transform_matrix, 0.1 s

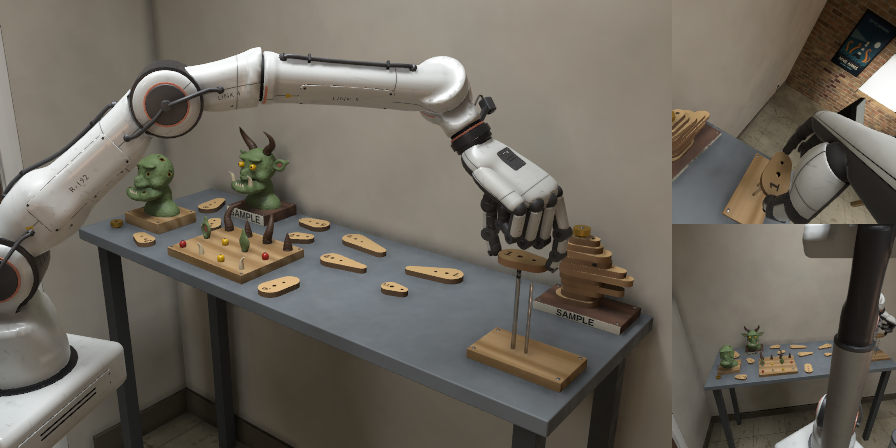R 381 -740 1055, 12 -4 -99, -38 -92 0, 53, tips 21 15 176, 21 115 178, 9 63 92, -14 60 81, -30 58 74. Base. Camera -757 -810 1513, 89 30 -35, 32 -95 -1
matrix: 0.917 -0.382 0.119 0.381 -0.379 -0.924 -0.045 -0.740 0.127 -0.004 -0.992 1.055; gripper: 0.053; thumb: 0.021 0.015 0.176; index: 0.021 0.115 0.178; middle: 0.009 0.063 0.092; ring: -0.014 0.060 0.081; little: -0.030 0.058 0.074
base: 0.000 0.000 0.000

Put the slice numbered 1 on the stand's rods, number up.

matrix: 0.916 -0.381 0.124 0.382 -0.378 -0.925 -0.049 -0.740 0.133 -0.002 -0.991 1.052; gripper: 0.038; thumb: 0.022 0.022 0.176; index: 0.022 0.109 0.178; middle: 0.009 0.062 0.092; ring: -0.014 0.059 0.082
